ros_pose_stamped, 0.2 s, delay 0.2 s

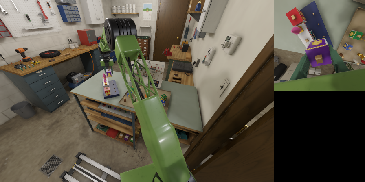R 963 222 221, 0 0 -100, -12 -99 0, 51. Base. Head -14 38. Camera 24 173 691, 77 -20 -61, -25 -97 0
pose: {position: {x: 0.9635, y: 0.2224, z: 0.2212}, orientation: {x: 0.998, y: -0.063, z: 0.001, w: 0.001}}
gripper: {position: 0.0512}
base: {forward: 0.0000, left: 0.0000, turn_left: 0.000}
head: {pan: -0.250, tilt: 0.661}

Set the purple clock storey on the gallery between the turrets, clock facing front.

pose: {position: {x: 0.9851, y: 0.2789, z: 0.1820}, orientation: {x: 0.999, y: 0.034, z: 0.000, w: 0.000}}
gripper: {position: 0.0414}
base: {forward: -0.0001, left: -0.0001, turn_left: 0.000}
head: {pan: -0.252, tilt: 0.660}
